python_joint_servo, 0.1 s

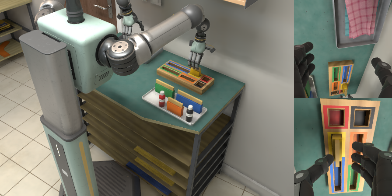R joints 106 16 -132 61 -68 34 -52, 651 -226 113, -9 -1 -100, -99 -10 9, 32, tips 0 -27 145, 23 25 146, 0 24 147, -23 23 147. L joints 117 40 -116 109 -63 7 -21, 575 168 197, 24 -14 -96, 97 2 24, 110, tips 0 65 145, 23 -62 147, 0 -63 146, -23 -63 147. Torso joints 770. Base. Camera -571 -910 1016, 58 50 -64, 65 -76 -1
right.servo_j([1.842, 0.282, -2.297, 1.058, -1.195, 0.589, -0.913])
right.gripper.move(0.032)
right.move_thumb(0.000, -0.027, 0.145)
right.move_index(0.023, 0.025, 0.146)
right.move_middle(0.000, 0.024, 0.147)
right.move_ring(-0.023, 0.023, 0.147)
left.servo_j([2.037, 0.694, -2.018, 1.894, -1.098, 0.115, -0.365])
left.gripper.move(0.110)
left.move_thumb(0.000, 0.065, 0.145)
left.move_index(0.023, -0.062, 0.147)
left.move_middle(0.000, -0.063, 0.146)
left.move_ring(-0.023, -0.063, 0.147)
torso.move(0.770)
base.move(0.000, 0.000, 0.000)

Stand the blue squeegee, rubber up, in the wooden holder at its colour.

right.servo_j([1.907, 0.427, -2.243, 1.288, -1.218, 0.495, -0.839])
right.gripper.move(0.034)
right.move_middle(0.000, 0.025, 0.147)
right.move_ring(-0.023, 0.025, 0.147)
left.servo_j([2.038, 0.693, -2.017, 1.895, -1.098, 0.115, -0.364])
left.move_index(0.023, -0.063, 0.147)
left.move_ring(-0.023, -0.062, 0.146)
